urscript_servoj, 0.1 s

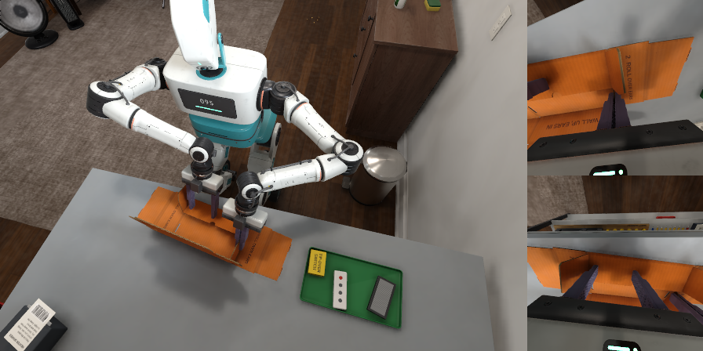R joints 118 -2 -111 98 -87 71 -74, 443 58 27, 39 -4 -92, 12 99 1, 80. L joints 93 55 -87 113 74 -78 52, 526 228 32, 42 -6 -91, 13 99 0, 3. Torso joints 210. Base. Camera 731 399 934, -46 -17 -87, -29 96 -3
servoj([2.0656, -0.0424, -1.9333, 1.7152, -1.5154, 1.2371, -1.2987]) # right
rq_move(96) # right
servoj([1.6156, 0.9683, -1.5251, 1.9729, 1.2892, -1.3572, 0.9024]) # left
rq_move(249) # left
set_torso([0.210])
set_base([0.000, 0.000, 0.0000])

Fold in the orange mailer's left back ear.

servoj([2.0928, 0.0436, -1.8901, 1.7468, -1.5029, 1.2143, -1.3151]) # right
rq_move(154) # right
servoj([1.6154, 0.9582, -1.5287, 1.9648, 1.2987, -1.3657, 0.8932]) # left
rq_move(255) # left
set_torso([0.209])
